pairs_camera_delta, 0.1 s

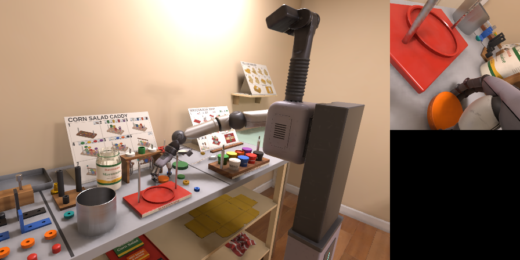R -148 220 1007, -7 97 23, -72 11 -68, 58, tips 13 3 105, 20 73 105, 5 74 105, -8 34 56. Base. Camera 1317, 6 -97 -23

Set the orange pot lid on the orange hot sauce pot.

grip=-6 thumb thumb_x=+0 thumb_y=+1 thumb_z=+0 index index_x=+0 index_y=-3 index_z=+0 middle middle_x=+0 middle_y=-5 middle_z=+0 ring ring_x=+0 ring_y=+0 ring_z=+0 | base forward=+0 left=+0 turn_left=+0.0
